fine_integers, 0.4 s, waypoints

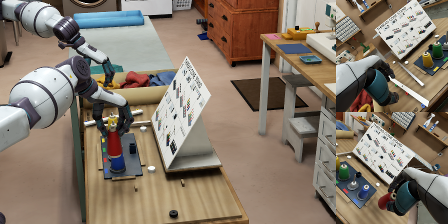R 601 -229 232, -1 1 -100, 98 22 0, 27, tips 21 34 153, 34 81 155, 9 82 154. L 569 328 190, 1 1 -100, -98 21 -1, 46, tips 21 -25 153, 34 -91 155, 9 -91 155. Base. Camera 563 -1747 971, 13 90 -41, 99 -15 -2
60134,-22929,23165,-19574,-24448,-49,2656,2128,3418,15291,3433,8060,15487,866,8167,15416,56935,32825,19029,-19669,24342,-43,4563,2130,-2481,15333,3377,-9090,15499,891,-9078,15471,0,0,0

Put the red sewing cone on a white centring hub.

61166,-6787,26489,-19554,-24466,-39,1178,2319,5116,14859,3244,7107,15247,822,7414,15172,56963,32846,19020,-19669,24350,-75,4552,2175,-2421,15368,3374,-9086,15501,888,-9074,15475,-1,-8,-1
